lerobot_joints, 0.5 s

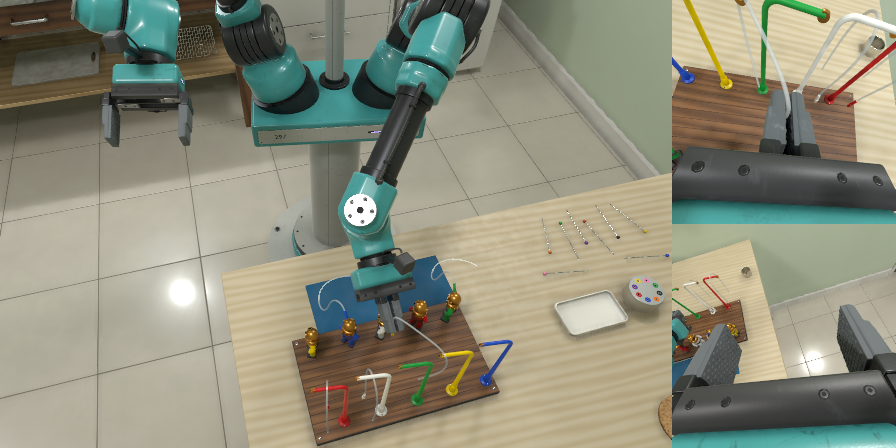R joints 8 4 108 130 -3 27, 604 -335 417, 90 -2 -43, 0 -100 4, 94. L joints -20 56 76 75 -39 106, 817 28 158, 86 17 -48, 19 -98 -1, 3. Camera 1186 -109 935, -60 6 -79, 9 100 1
{"right_j1.pos": 8.3, "right_j2.pos": 4.0, "right_j3.pos": 107.8, "right_j4.pos": 129.6, "right_j5.pos": -2.8, "right_j6.pos": 26.5, "right_grip.pos": 100, "left_j1.pos": -20.2, "left_j2.pos": 55.9, "left_j3.pos": 75.5, "left_j4.pos": 74.7, "left_j5.pos": -38.6, "left_j6.pos": 106.0, "left_grip.pos": 4}

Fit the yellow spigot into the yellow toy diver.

{"right_j1.pos": 8.3, "right_j2.pos": 3.9, "right_j3.pos": 107.8, "right_j4.pos": 129.6, "right_j5.pos": -2.8, "right_j6.pos": 26.5, "right_grip.pos": 100, "left_j1.pos": -30.1, "left_j2.pos": 61.8, "left_j3.pos": 75.4, "left_j4.pos": 63.5, "left_j5.pos": -54.4, "left_j6.pos": 117.8, "left_grip.pos": 0}
